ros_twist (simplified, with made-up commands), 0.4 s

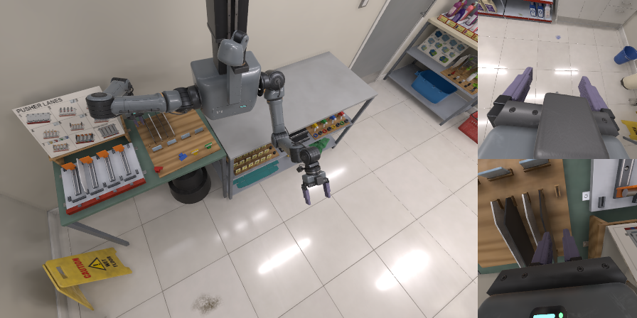R -159 -529 997, 7 1 -100, 19 -98 1, 24. L 675 219 1147, 78 0 -62, 0 -100 0, 94. Base. Camera 851 -274 2075, -46 20 -87, 34 94 4

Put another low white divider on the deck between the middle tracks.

right_twist: {linear: {x: -0.082, y: 0.155, z: -0.064}, angular: {x: -0.02, y: 0.16, z: 0.00}}
right_gripper: {position: 0.024}
left_twist: {linear: {x: 0.000, y: 0.000, z: 0.000}, angular: {x: 0.00, y: 0.00, z: 0.00}}
left_gripper: {position: 0.094}
cmd_vel: {linear: {x: 0.000, y: 0.000}, angular: {z: 0.000}}
